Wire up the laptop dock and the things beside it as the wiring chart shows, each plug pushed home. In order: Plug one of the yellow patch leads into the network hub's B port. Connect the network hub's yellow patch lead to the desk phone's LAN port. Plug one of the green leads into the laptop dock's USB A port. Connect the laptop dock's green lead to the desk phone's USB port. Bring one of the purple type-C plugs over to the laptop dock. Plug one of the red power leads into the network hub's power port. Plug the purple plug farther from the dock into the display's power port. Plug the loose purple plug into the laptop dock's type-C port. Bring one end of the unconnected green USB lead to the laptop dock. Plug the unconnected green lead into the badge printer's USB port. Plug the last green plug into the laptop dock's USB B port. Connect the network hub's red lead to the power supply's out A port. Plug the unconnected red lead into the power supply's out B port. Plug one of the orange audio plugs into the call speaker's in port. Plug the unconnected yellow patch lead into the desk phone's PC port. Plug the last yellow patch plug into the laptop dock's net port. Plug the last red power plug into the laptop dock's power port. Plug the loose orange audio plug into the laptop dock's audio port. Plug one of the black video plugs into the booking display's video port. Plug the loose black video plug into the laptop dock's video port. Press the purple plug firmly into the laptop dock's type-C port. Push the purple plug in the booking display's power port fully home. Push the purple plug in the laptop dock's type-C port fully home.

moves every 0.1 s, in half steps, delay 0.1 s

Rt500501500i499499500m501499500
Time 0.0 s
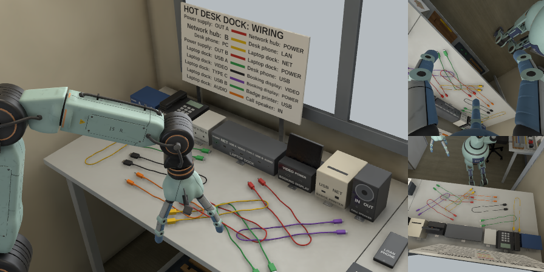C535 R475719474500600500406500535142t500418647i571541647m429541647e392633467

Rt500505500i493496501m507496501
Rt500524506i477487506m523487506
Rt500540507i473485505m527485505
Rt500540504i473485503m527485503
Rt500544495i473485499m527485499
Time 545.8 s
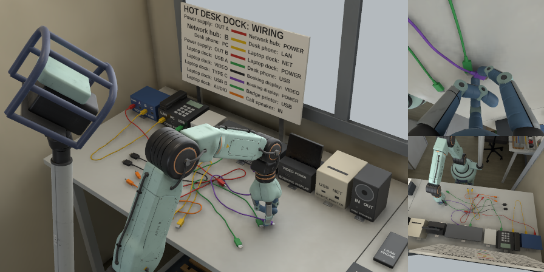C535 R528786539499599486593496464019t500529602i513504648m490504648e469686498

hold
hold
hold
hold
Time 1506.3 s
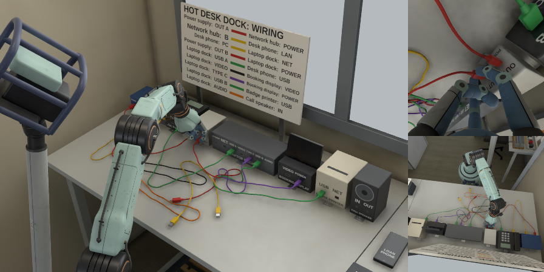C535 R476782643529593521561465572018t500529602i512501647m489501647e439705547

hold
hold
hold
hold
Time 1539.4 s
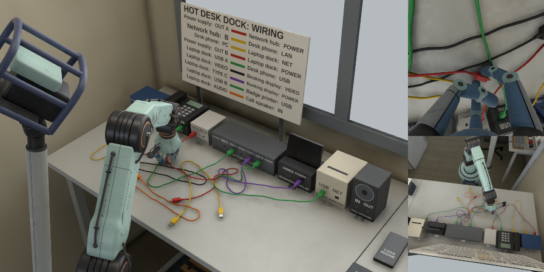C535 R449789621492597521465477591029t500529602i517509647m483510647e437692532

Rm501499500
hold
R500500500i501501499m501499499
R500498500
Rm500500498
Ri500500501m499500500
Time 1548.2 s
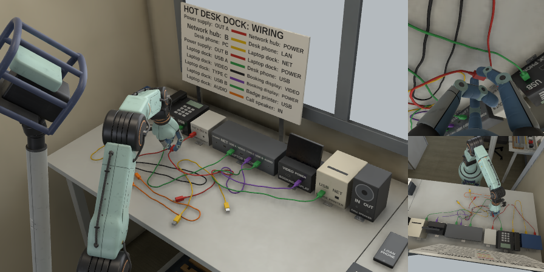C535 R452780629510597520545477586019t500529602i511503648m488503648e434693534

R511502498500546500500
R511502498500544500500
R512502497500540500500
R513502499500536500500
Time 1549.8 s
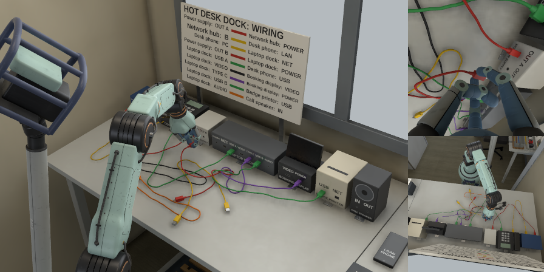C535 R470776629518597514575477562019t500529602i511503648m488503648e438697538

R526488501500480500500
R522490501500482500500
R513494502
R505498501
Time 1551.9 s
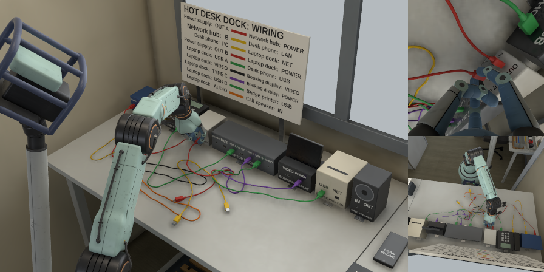C535 R474782641520595523562469572019t500529602i511503648m488503648e440703544

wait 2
R503500501
R504500502
R504500502
hold
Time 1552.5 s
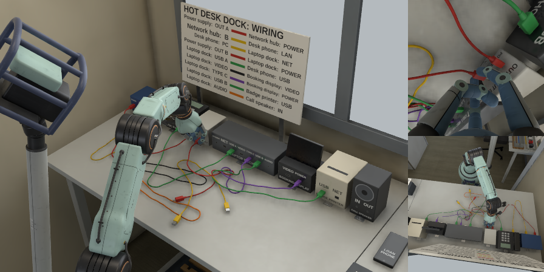C535 R475782641520595523562469572019t500528602i511503648m488503648e440703544

R504498502
hold
R502500503
R502500503
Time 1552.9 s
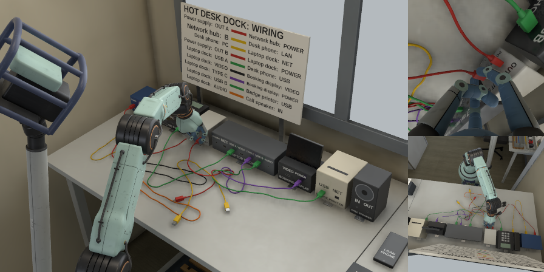C535 R475782641520595523562469572019t500529602i511503648m488503648e440704545

hold
R501500502
R501500502
hold
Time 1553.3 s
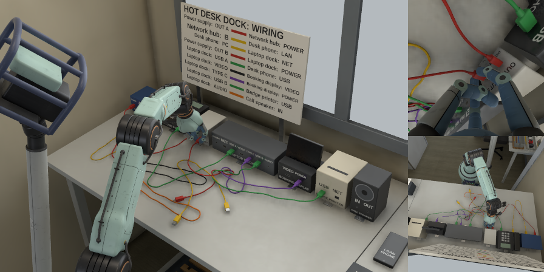C535 R475782642520595523562469572019t500529602i511503648m488503648e440704545

hold
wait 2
R503500501506500506500
R504500500512500512500
R505500497515500514500
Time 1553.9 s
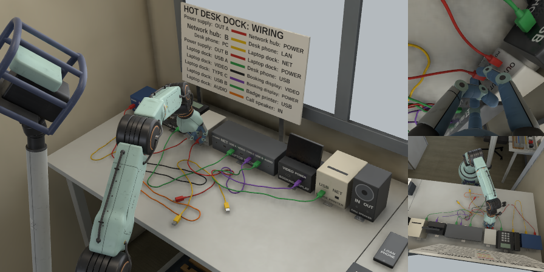C535 R476782642519595525562469572019t500529602i511503648m488502647e441704545

R503500498513500511500
R501500502502500499500
R498500504490502487500
R496500505483502480500
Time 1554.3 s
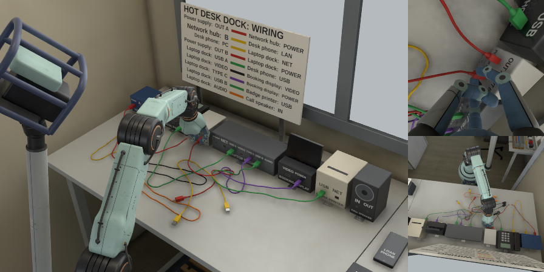C535 R476782642513594532564467569019t500529602i511502648m488502647e442702542

R496500505482500478500
R496500505484500477500
R498500504486500480500
R501500502497500495500
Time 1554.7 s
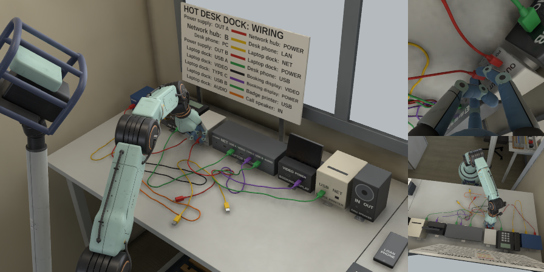C535 R476782642528594520559467573018t500528602i511502648m488502647e439705547

R504500500511500510500
R505500497517500518500
R505500497519500521500
R504500500519500521500
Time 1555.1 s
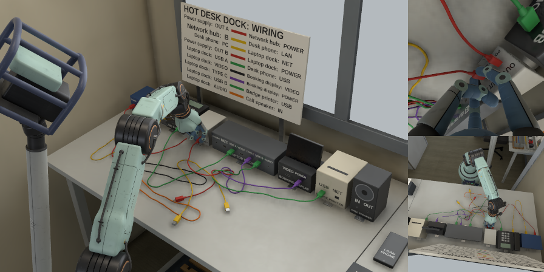C535 R476782642525594524561466572018t500529602i511502647m488502647e440704545

R506498499517500518500
R503498501506500503500
R499500503492500486500
R496502505483500480500
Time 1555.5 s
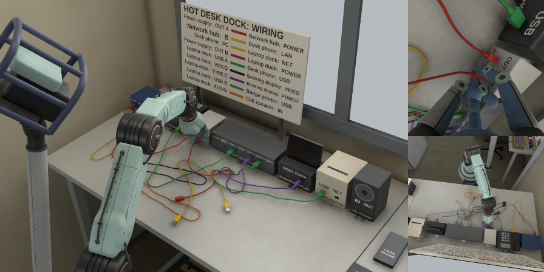C535 R476781642515593534564465568018t500528602i511501647m488502647e442701541

R496500505482500478500
R498500504482500478500
R498500504484500481500
R501500502497500495500
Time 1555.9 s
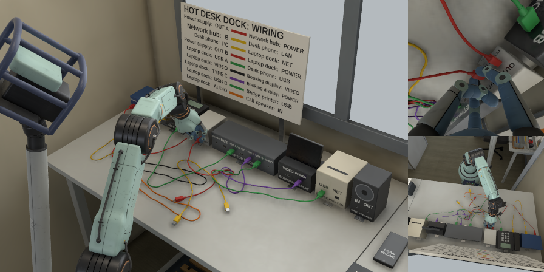C535 R476782643530593522559464573018t500529602i511501647m488501647e438705546

R503500501509500508500
R503498498514500515500
R503500498511500515500
R503500501507500508500
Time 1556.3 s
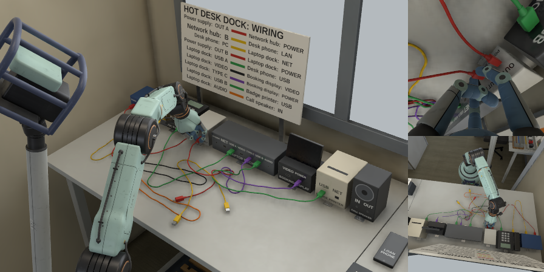C535 R476782643527593524560464572018t500529602i511501647m488501647e439704545

hold
hold
hold
hold
R504500500506500506500
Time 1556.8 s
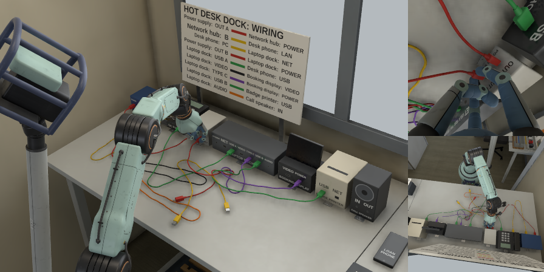C535 R476782643524593527561464571018t500529602i511501647m488501647e440703544

R504500500511500515500
R506498499515500517500
R504500500513500514500
R501500502500500500500
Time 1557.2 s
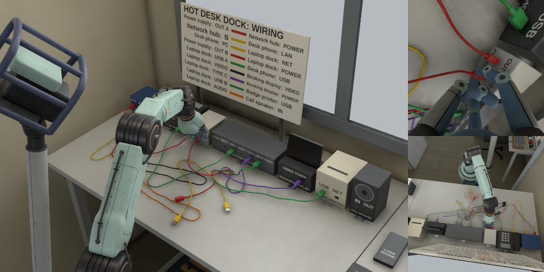C535 R476782642516593533564464568018t500529602i511501647m488501647e442701541

R498500504487500486500
R497500506483500480500
R499500505482500478500
R499500505482500478500
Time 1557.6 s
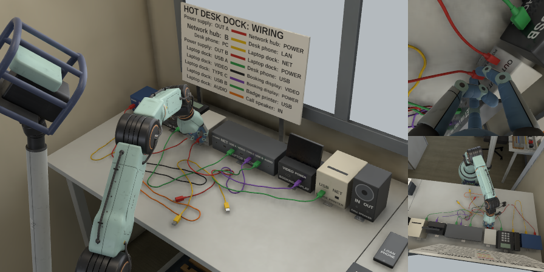C535 R476782643522593528562464570018t500528602i511501647m488501647e440703544

R499502505484502481500
R501500502498502497500
R504500500512500512500
R506500499517500518500
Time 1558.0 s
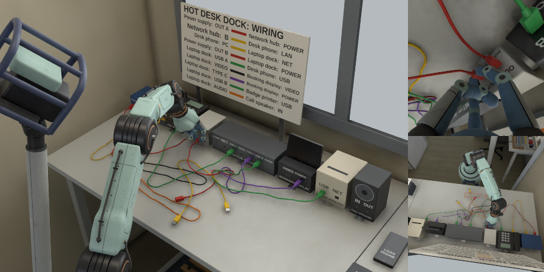C535 R476782643532593520558465573018t500529602i511501647m488501647e438706548

R506500499517500520500
R506498499518498522500
R506500499516500519500
R504500502505500504500
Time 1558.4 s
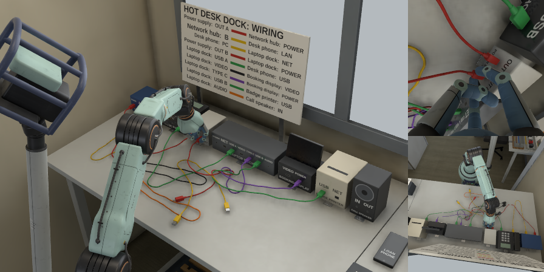C535 R476782643518593531563465569018t500529602i511501647m488501647e441702543

R500500504491500489500
R499500505483500480500
R499500505482500478500
R497502506482500478500
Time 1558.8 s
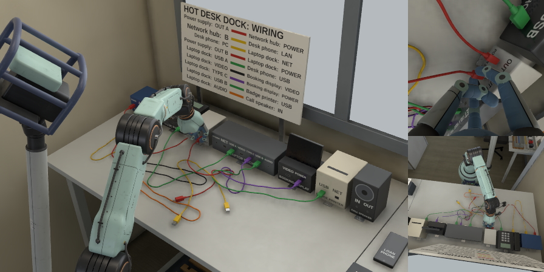C535 R476781643522593528562464570018t500529602i512500647m488501647e440703544

R499500505486500480500
R502500503497500495500
R504500500508500509500
R504500500513500514500
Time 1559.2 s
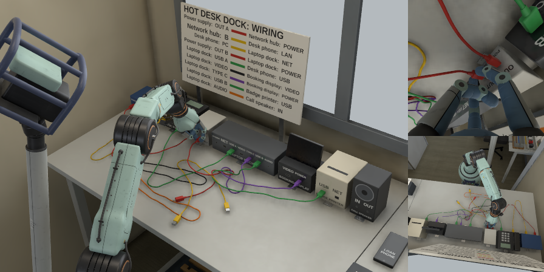C535 R476782643532593520558464573018t500529602i511500647m488500647e438706548

R504500500513500514500
hold
hold
hold
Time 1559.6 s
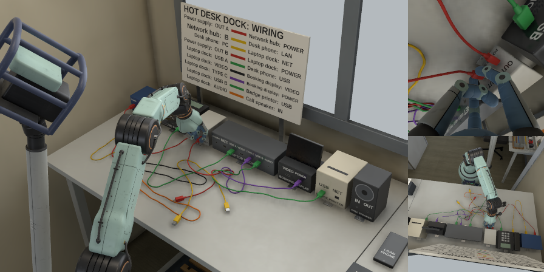C535 R476782643524593526561464571018t500528602i511500647m488500647e440704545

hold
hold
R504500500507500508500
R504500500513502514500
R506500499514502515500
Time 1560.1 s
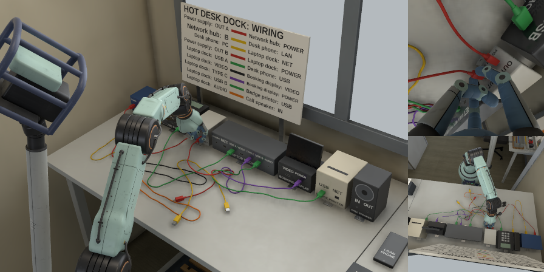C535 R476782643522593528562464570018t500529602i511500647m488500646e440703544

R505500501513500514500
R504500502501500502500
R500500504487500486500
R497502506483500480500
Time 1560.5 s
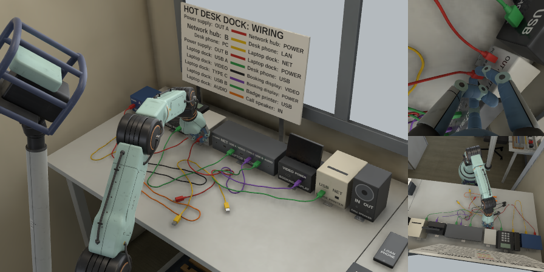C535 R477781643516593534565464567018t500528602i512500647m489500646e442701542

R497500506482500478500
R499502505482500478500
R499502505484500481500
R502500503498502497500
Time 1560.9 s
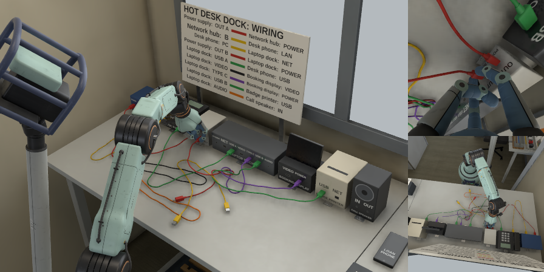C535 R476781643530593521559464572018t500529602i512500647m488500646e439706547

R505500501512502512500
R506500499517500518500
R508500498518498519500
R506500499518500522500
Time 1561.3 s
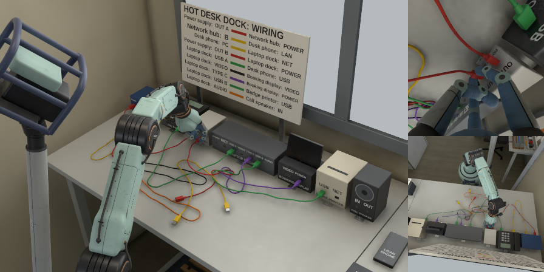C535 R476781643526593525561464570018t500529602i512500647m489500646e440704545

R507500500517500520500
R504500502505500504500
R502500503490500487500
R500500507483500480500
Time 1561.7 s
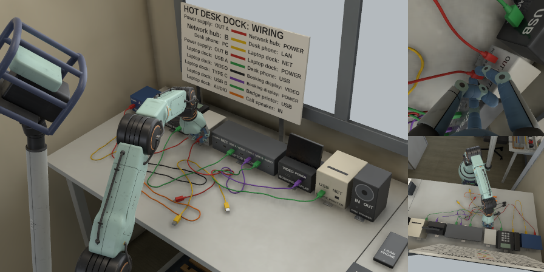C535 R477781643516593534565465567018t500528602i512499647m489500646e442702542

R500500507483500480500
R499502505482500478500
R499502505483500480500
R500500504497500495500
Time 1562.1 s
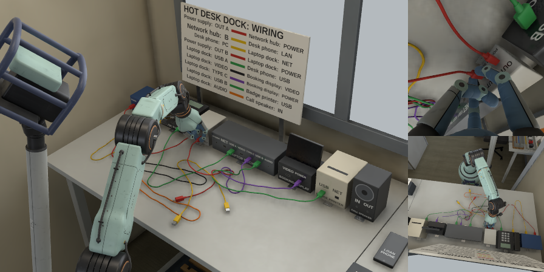C535 R476781643530593522559464572018t500529602i512499647m489499646e439706547

R505500501509500508500
R506500499513500514500
R504500500513500514500
hold
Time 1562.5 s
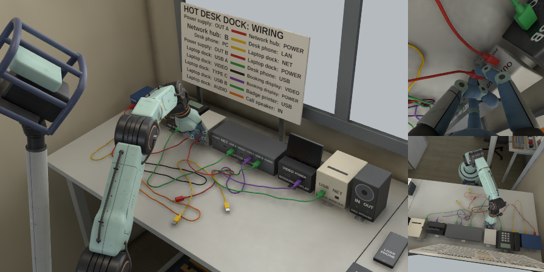C535 R476781643528593524560464571018t500528602i512499647m489499646e439705546

hold
R504500502
hold
hold
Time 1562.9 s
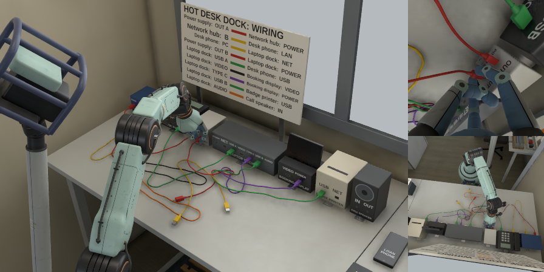C535 R476781643524593527561464570018t500529602i512499647m489499646e440704545

R505502501506500506500
R507502500509500511500
R506500499510500513500
R504502500509500511500
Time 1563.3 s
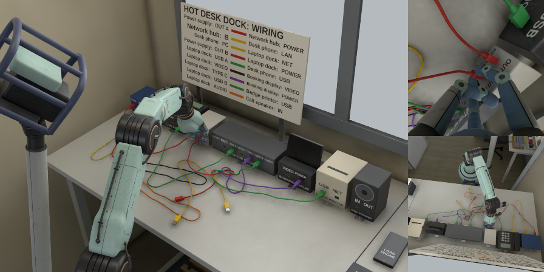C535 R477781643521593530563464569018t500529602i512499647m489499646e441703544

R505500501502500499500
R502500503491500489500
R499502505486500485500
R500502504488500484500
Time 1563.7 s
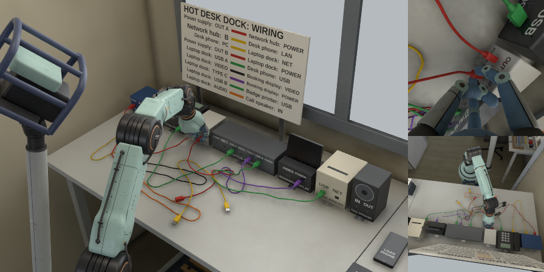C535 R477781643520593530563464569018t500528602i512499647m489499646e441703543

R500502504487500482500
R500502504488502484500
R502502503497502495500
R505500501507500508500
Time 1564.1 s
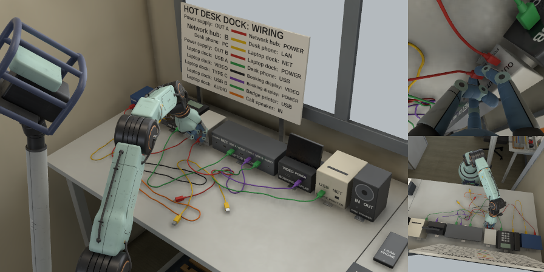C535 R477782643531593521559464572018t500529602i512499647m489499646e438706548

R505500501510500513500
R505500501509500511500
hold
hold
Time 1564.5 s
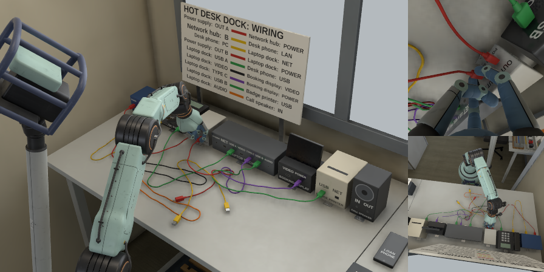C535 R477781643525593526561464570018t500528602i512499647m489499646e440704545

hold
hold
hold
R503502501
R502502499
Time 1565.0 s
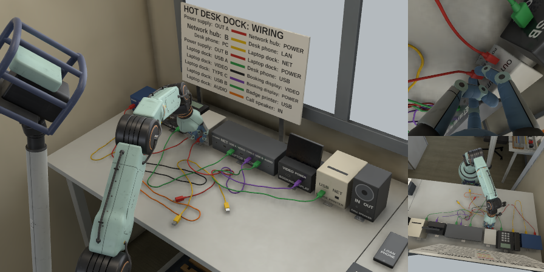C535 R477781643524593526562464570018t500529602i512499647m489499646e440704545

R500500500
R500500500
hold
hold
hold
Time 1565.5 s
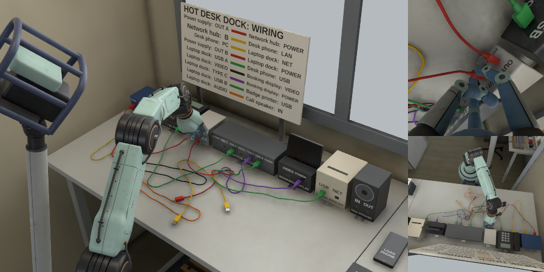C535 R477782643524593526562464570018t500529602i512499647m489500646e440704545

hold
hold
R500500500
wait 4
Ri510506500m490506500
Ri511506499m489506499
Ri511506499m489506499
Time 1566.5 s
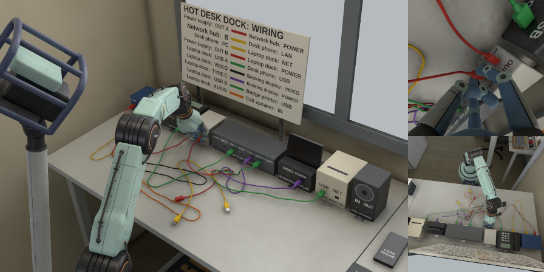C535 R477782643524593526562464570022t500528602i514502646m486502646e440704545

Ri506505500m494505500
Ri499503501m501503501
Ri496503501m504502501
Ri495502501m505501501
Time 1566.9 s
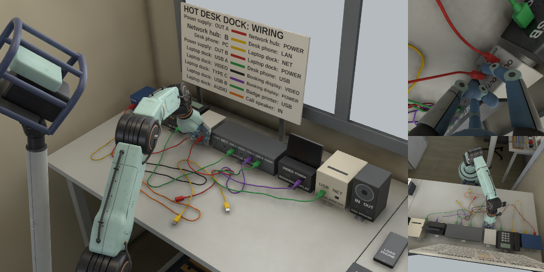C535 R477782643524593526562464570033t500529602i521508646m479508646e440704545

hold
Ri498500500
hold
hold
R492500491498498504500
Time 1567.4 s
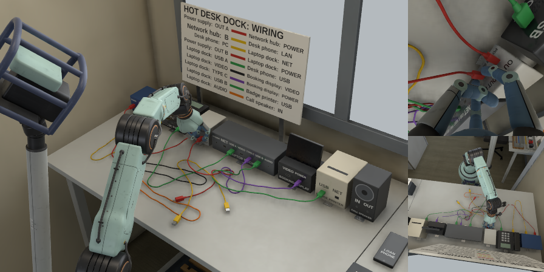C535 R477782643524593526562464570029t500529602i517509647m483509647e440704545

R484502481493498508500
R484502481492498509500
R487502486492498507500
R493500492496498505500
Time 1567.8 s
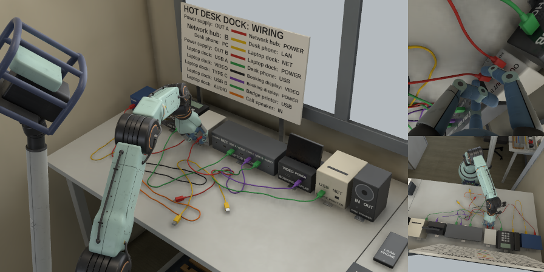C535 R474782640519596523562470572028t500529602i517509647m483509647e440703544

hold
R500500500498500501500
hold
hold
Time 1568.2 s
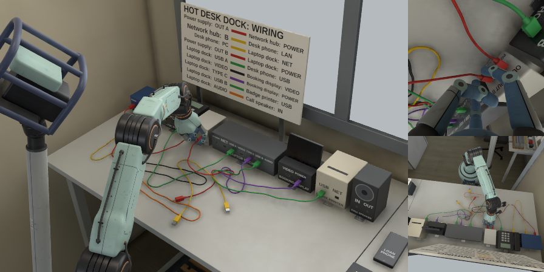C535 R473782639517596521562473573028t500529602i517509647m483509647e440703544

Ri492496500m508496500
Ri490495500
hold
hold
Ri498499499
